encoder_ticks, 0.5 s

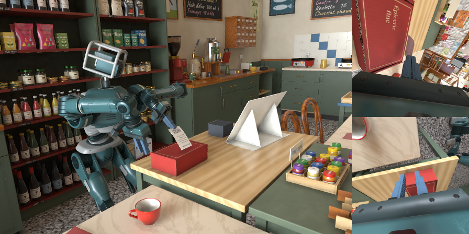R joints 110 34 -110 54 -55 88 -72, 597 -247 151, 1 31 -95, -100 0 -1, 24. L joints 102 13 -89 97 -128 87 -5, 556 -21 185, 77 -1 -64, 64 0 77, 0. Torso joints 263. Base. Camera 1383 -933 544, -64 73 -24, 75 65 -4
3303,2430,801,2659,1425,3044,1228,24,3209,2193,1038,3155,594,3037,1993,0,263,0,0,2048

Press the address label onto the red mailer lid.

3289,2368,815,2669,1424,3011,1294,24,3191,2191,1018,3166,567,3033,2016,0,262,0,0,2048
